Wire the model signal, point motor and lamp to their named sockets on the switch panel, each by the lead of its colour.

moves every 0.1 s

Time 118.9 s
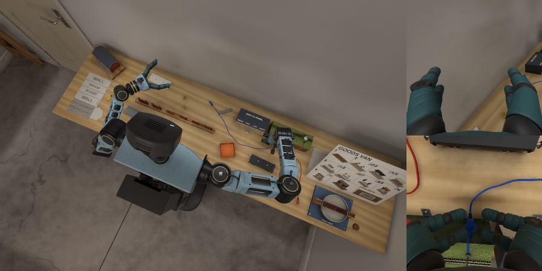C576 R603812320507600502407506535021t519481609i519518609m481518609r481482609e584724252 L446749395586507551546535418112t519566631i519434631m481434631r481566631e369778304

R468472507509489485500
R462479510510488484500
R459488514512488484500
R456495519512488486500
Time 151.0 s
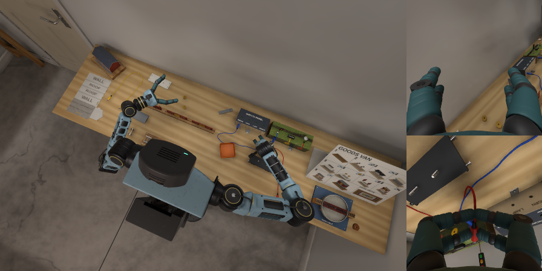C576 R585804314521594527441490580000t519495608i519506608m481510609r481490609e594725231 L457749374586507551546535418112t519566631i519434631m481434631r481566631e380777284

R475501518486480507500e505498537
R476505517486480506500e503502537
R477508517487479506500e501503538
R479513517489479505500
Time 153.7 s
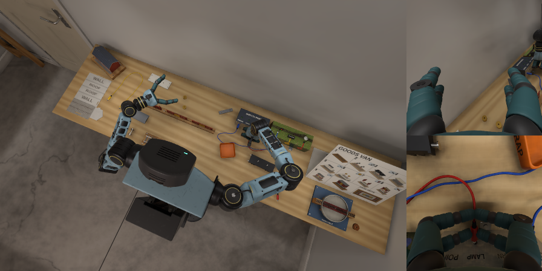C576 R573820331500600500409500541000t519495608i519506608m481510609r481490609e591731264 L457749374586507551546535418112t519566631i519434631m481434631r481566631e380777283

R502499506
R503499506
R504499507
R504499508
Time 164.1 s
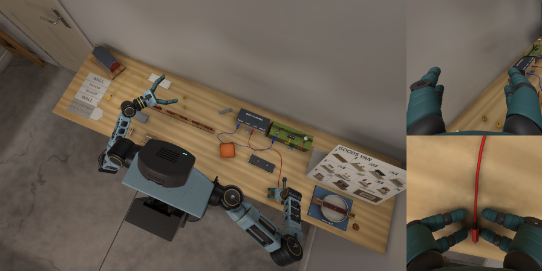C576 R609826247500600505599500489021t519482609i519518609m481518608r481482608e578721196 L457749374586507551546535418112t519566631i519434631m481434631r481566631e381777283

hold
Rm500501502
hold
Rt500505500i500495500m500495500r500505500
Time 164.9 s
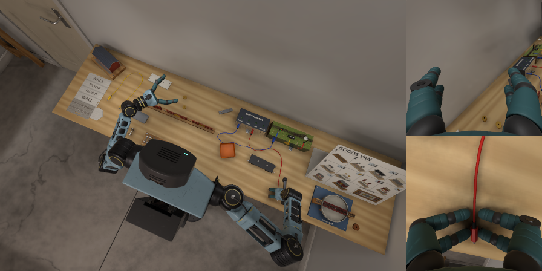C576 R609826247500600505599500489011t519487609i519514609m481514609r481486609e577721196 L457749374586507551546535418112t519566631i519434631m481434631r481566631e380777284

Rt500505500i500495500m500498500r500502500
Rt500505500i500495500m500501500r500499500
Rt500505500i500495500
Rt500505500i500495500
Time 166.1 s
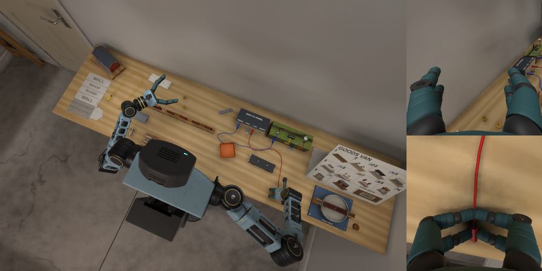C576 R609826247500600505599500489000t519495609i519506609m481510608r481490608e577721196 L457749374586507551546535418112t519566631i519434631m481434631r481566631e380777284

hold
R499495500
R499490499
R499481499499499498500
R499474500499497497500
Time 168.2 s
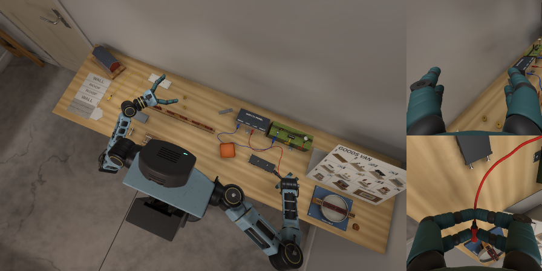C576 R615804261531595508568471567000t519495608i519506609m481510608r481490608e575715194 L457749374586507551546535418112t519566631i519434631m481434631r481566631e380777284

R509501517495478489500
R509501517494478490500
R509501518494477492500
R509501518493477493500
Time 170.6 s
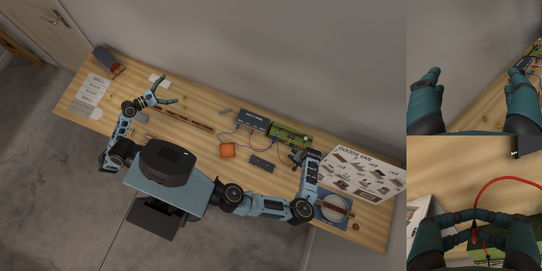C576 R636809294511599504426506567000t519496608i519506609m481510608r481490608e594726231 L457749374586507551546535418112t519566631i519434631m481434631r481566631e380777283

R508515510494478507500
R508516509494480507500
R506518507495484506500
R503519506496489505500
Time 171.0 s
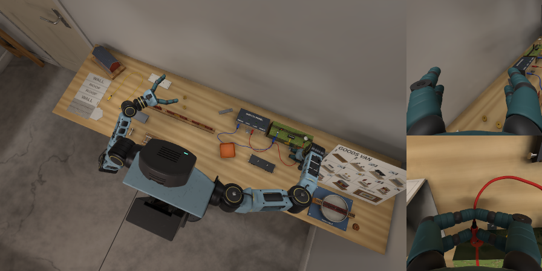C576 R639815297502600498410503544000t519496608i519506609m481510608r481490608e595729243 L458749374586507551546535418112t519566631i519434631m481434631r481566631e380777283

R502517504498493503500
R501513503499497502500
R500507501
hold
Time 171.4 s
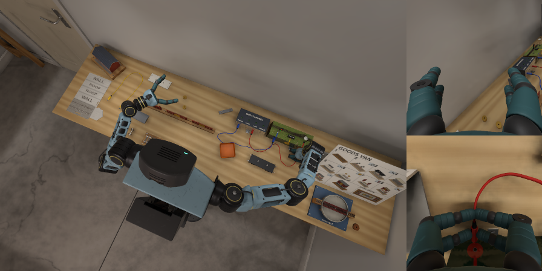C576 R640820298498600496408500539000t519496608i519506609m481510608r481490608e594733249 L458749374586507551546535418112t519566631i519434631m481434631r481566631e380777283

R499500500500500500500
hold
hold
hold
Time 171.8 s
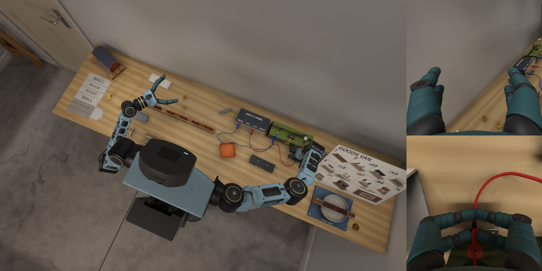C576 R640820299498600495408500539000t519496608i519506609m481510608r481490608e594733249 L457749374586507551546535418112t519566631i519434631m481434631r481566631e380777283

R499499500
R500499502
R500498504501499499500
R501498505502499499500
R501498506
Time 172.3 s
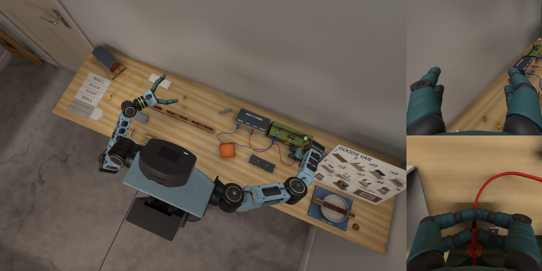C576 R640820300499600496408500538000t519496608i519506609m481510608r481490608e594733250 L458749374586507551546535418112t519566631i519434631m481434631r481566631e380777283

R502498506
R501498506
R501498506
R502499506
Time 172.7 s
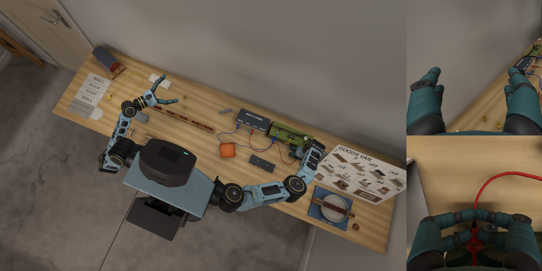C576 R641820302499600497407500538000t519496608i519506609m481510608r481490608e594734252 L458749374586507551546535418112t519566631i519434631m481434631r481566631e380777283

R502499507
R502499507
R502499507
R502499508
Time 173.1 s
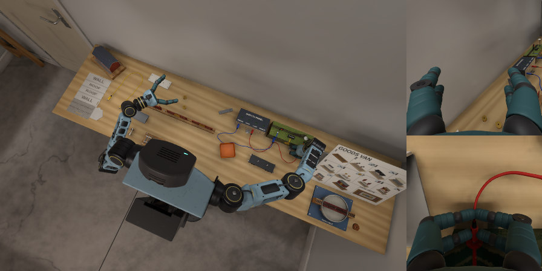C576 R642820304499600497407500538000t519496608i519506609m481510608r481490608e593735255 L457749374586507551546535418112t519566631i519434631m481434631r481566631e380777283

R502499508
R503499509
hold
R501499505
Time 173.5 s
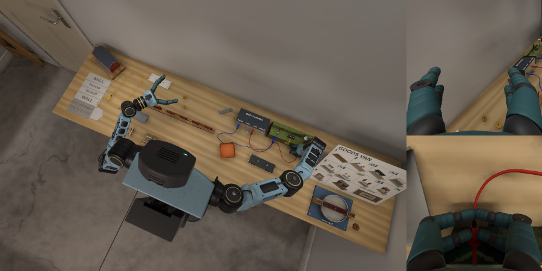C576 R642820305499600497407500538000t519496608i519506609m481511608r481490608e592736258 L457749374586507551546535418112t519566631i519434631m481434631r481566631e381777283

R500499503
R500499502
R499499501
hold
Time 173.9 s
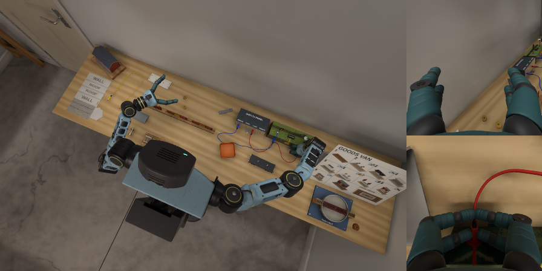C576 R642820305499600497407500538000t519496608i519506609m481510608r481490608e592736257 L457749374586507551546535418112t519566631i519434631m481434631r481566631e380777283

hold
hold
hold
R498498500
R498498498m500486489
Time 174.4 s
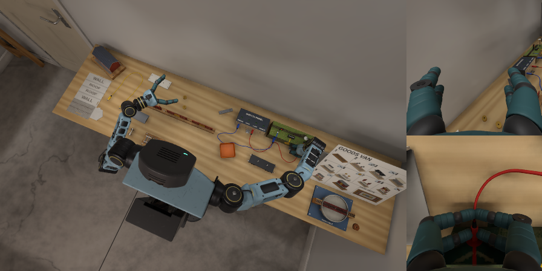C576 R642820305499600497407500538000t519496608i519506609m481510608r481490608e592735257 L457749374586507551546535418112t519566631i519434631m481434631r481566631e380777283

R497499497t500505495i500491491m500490493r500509493
Rt500496499i500501497m500498498r500501498
Rt500490501i500509500m500504501r500495501
R498498498t500489501i500510501m500505501r500495501
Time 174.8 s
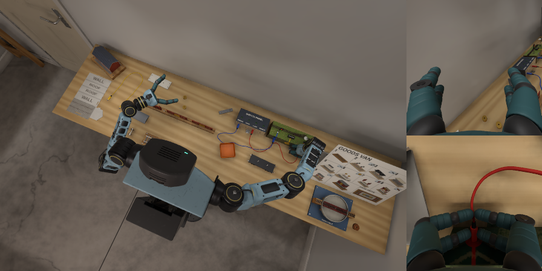C576 R642820305499600497407500538004t519490608i519510608m481512608r481487608e593735255 L457749374586507551546535418112t519566631i519434631m481434631r481566631e380777283

Rt500490501i500509501m500506501r500496501
Rt500496501i500504501m500503501
Rt500499500r500499500
Rt500498500i500503500m500503500r500497500
R499496500
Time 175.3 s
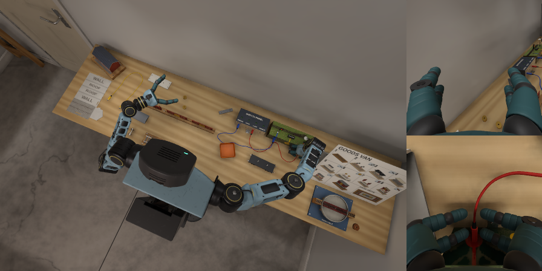C576 R642820304499600497407500538019t519482609i519517609m481517609r481483609e593735255 L458749374586507551546535418112t519566631i519434631m481434631r481566631e380777283

R499491499r500498500
R498483496m500501500
R496475492
R494466488501500498500
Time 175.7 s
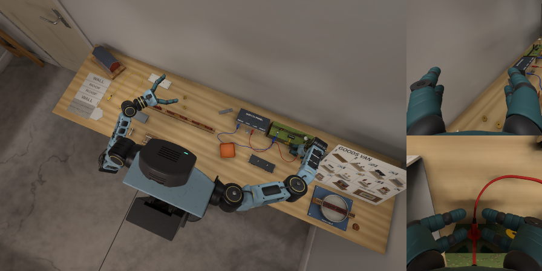C576 R642815303499600497407500538022t519481609i519519609m481519609r481482609e594732252 L458749374586507551546535418112t519566631i519434631m481434631r481566631e380777283

R492459484502500497500
R491456482504500493500
R491456481505500490500
R492458482506500485500
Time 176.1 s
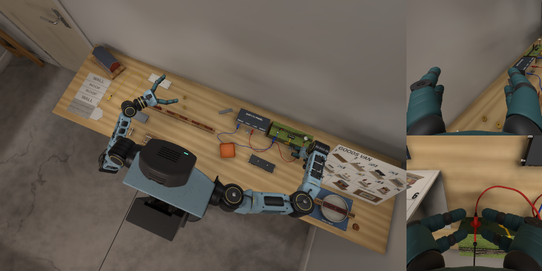C576 R640800297508600502408507538022t519481609i519519609m481519609r481482609e595725237 L458749374586507551546535418112t519566631i519434631m481434631r481566631e381777283

R493460483508500482500
R494462484509500480500
R494463485510500480500
R494466486509499481500
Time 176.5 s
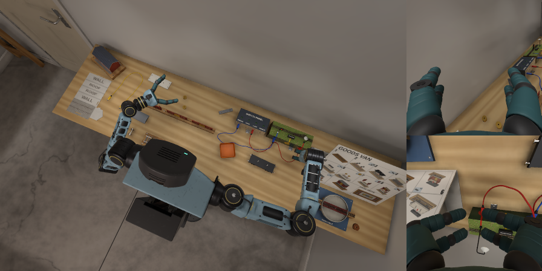C576 R638788292530595512411524540022t519481609i519519609m481519609r481482609e592720220 L458749374586507551546535418112t519566631i519434631m481434631r481566631e381777283

R494470488508499483500e485495465
R495477491506500487500
R497484494504500491500
R498491496
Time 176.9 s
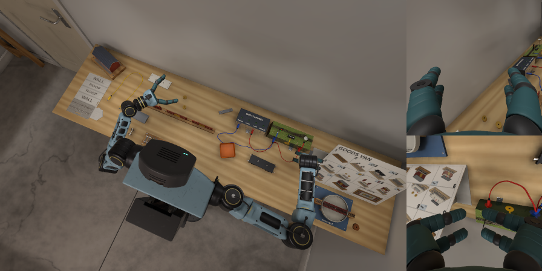C576 R638781290543588518415533541022t519481609i519519609m481519609r481482609e587719210 L457749374586507551546535418112t519566631i519434631m481434631r481566631e380777284

R499496498
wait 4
R499499498
hold
hold
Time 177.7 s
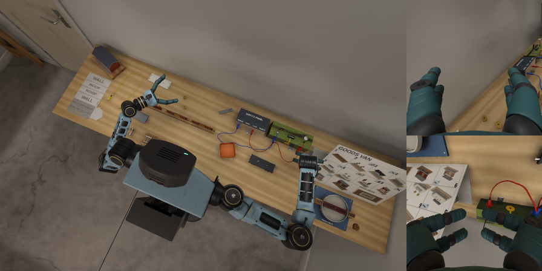C576 R638780289544588518416534541022t519481609i519519609m481519609r481482609e587719209 L457749374586507551546535418112t519566631i519434631m481434631r481566631e380777284

hold
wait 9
L500500500t500494500i500506500m500506500r500494500
Lt500488500i500512500m500512500r500488500
Lt500488500i500512500m500512500r500488500
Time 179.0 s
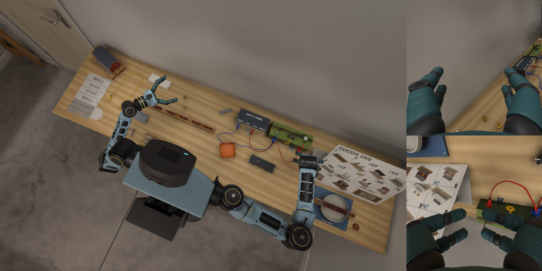C576 R638780289544588518416534541022t519481609i519519609m481519609r481482609e586719209 L458749374586507551546535418100t519558631i519441631m481441631r481559631e380777284

Lt500489500i500511500m500511500r500489500
Lt500489500i500511500m500511500r500489500
Lt500489495i500511497m500511497r500489497
Lt500489490i500511493m500511493r500489493
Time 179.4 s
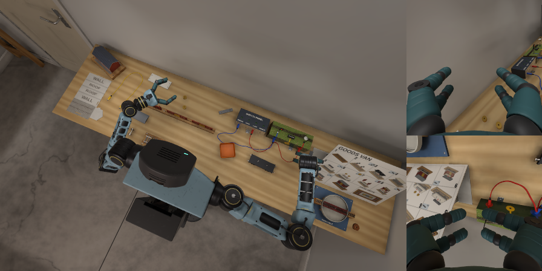C576 R638780289544588518416534541022t519481609i519519609m481519609r481482609e586719209 L458749374586507551546535418073t519544629i519454630m481454630r481546630e380778284

Lt500484483i500513486m500513486r500487486
Lt500485484i500516483m500516483r500484483
Lt500488488i500513486m500513486r500487486
L498499499t500491493i500510489m500510489r500490489
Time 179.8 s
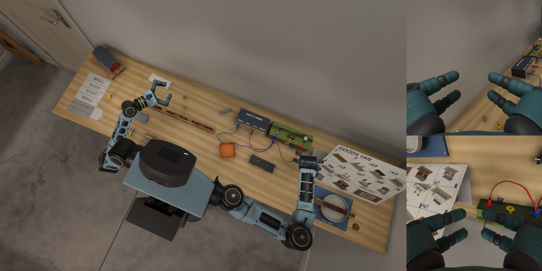C576 R638780289544588518416534541022t519481609i519519609m481519609r481482609e586719209 L458749374586507551546535418040t519527611i519471614m481471614r481529614e380778284

Lt500491497i500509494m500509494r500491494
Lt500497498i500508496m500508496r500492496
Lt500497499i500505499m500505499r500498499
Lt500493497i500507496m500507496r500493496
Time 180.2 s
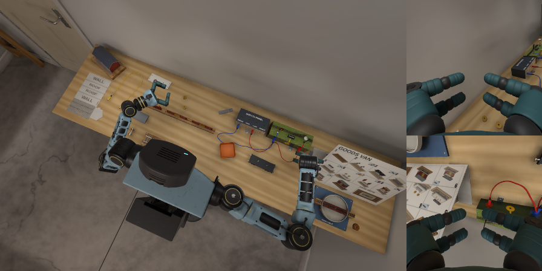C576 R638780289544588518416534541022t519481609i519519609m481519609r481482609e586719209 L458749374586507551546535418026t519521609i519479609m481479609r481522610e380777284

Lt500497500i500503499m500503499r500496499
Lt500496498i500508496m500508496r500491496
L500500499t500502501i500500501m500500501r500499501
L504499499500502500500
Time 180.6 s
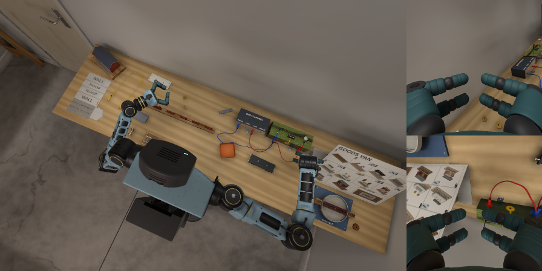C576 R638780289544588518416534541022t519481609i519519609m481519609r481482609e586719209 L458749374586507551546535418018t519517608i519484607m481484607r481516607e380777284

L512499498499504500500
L522499497499507500500
L533500496498511501500
L543501493497514502500e499495540
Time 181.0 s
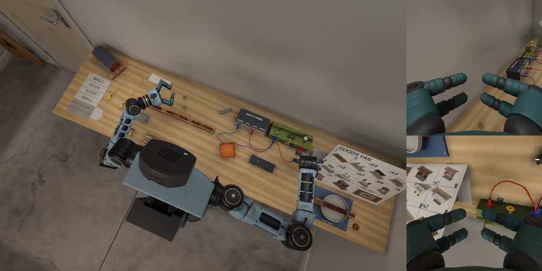C576 R638780289544588518416534541022t519481609i519519609m481519609r481482609e586719209 L466749373590508543538534414021t519519609i519482609m481482609r481518609e381778290

L550505491496517505500e498490549
L553510488496518509500e497485556
R499500499 L552519487496517514500e497479561
L545529489496516520500e496471563
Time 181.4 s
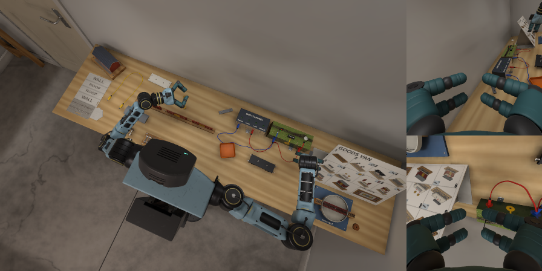C576 R638780289544588518416534541022t519481609i519519609m481519609r481482609e587718209 L482752370595517527520533408021t519519609i519482609m481482609r481518609e380774307

L534540495496512525500e494461563
L516551506497508530500e491452559
L494560520498501534500e488444552
L468564538499493537500e484438543
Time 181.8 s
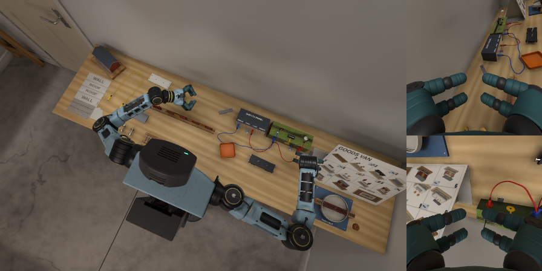C576 R638780289544588518416534541022t519481609i519519609m481519609r481482609e586718209 L490771372585551516499532405021t519519609i519482609m481482609r481518609e377760326

L439563554500485539500e481434532
L410556568501477538500e478434519
L384544576501470536500e475438505
L362531576502464532500e473442493
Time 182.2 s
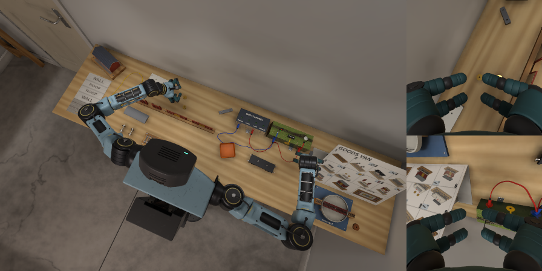C576 R638780289544588518416534541022t519481609i519519609m481519609r481482609e586718208 L461790394551580533509533406021t519519609i519482609m481482609r481518609e370739334

L346519568502459528500e472452482
L337510553502457524500e471461474
L337505535502456520500e473472468
L344503517502457515500e476479466
